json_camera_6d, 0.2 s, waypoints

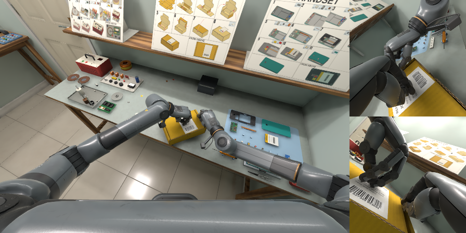R 141 3 729, -19 -10 98, -23 -96 -14, 0, tips 18 46 121, 24 54 126, 6 50 124, -13 40 64. L 54 35 702, 17 54 82, -96 28 1, 0, tips 11 -49 117, 23 -39 119, 6 -55 125, -13 -52 121. Base. Head 0 54. Camera 1470, 0 -58 -81
{"right": {"position": [0.141, 0.003, 0.729], "rotation": [-0.954, 0.251, -0.161, -0.230, -0.963, -0.139], "gripper": 0.000, "thumb": [0.018, 0.046, 0.121], "index": [0.024, 0.054, 0.126], "middle": [0.006, 0.050, 0.124], "ring": [-0.013, 0.040, 0.064]}, "left": {"position": [0.054, 0.035, 0.702], "rotation": [0.227, 0.793, -0.565, -0.960, 0.281, 0.010], "gripper": 0.000, "thumb": [0.011, -0.049, 0.117], "index": [0.023, -0.039, 0.119], "middle": [0.006, -0.055, 0.125], "ring": [-0.013, -0.052, 0.121]}, "base": [0.000, 0.000, 0.000], "head": [0.000, 0.950]}

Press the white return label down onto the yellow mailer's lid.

{"right": {"position": [0.146, 0.005, 0.739], "rotation": [-0.955, 0.249, -0.158, -0.231, -0.965, -0.126], "gripper": 0.000, "thumb": [0.017, 0.046, 0.121], "index": [0.023, 0.046, 0.124], "middle": [0.006, 0.047, 0.123], "ring": [-0.013, 0.040, 0.064]}, "left": {"position": [0.049, 0.023, 0.720], "rotation": [0.231, 0.787, -0.572, -0.960, 0.280, -0.003], "gripper": 0.001, "thumb": [0.015, -0.050, 0.115], "index": [0.023, -0.044, 0.122], "middle": [0.006, -0.049, 0.124], "ring": [-0.013, -0.053, 0.121]}, "base": [0.000, 0.000, 0.000], "head": [0.000, 0.950]}
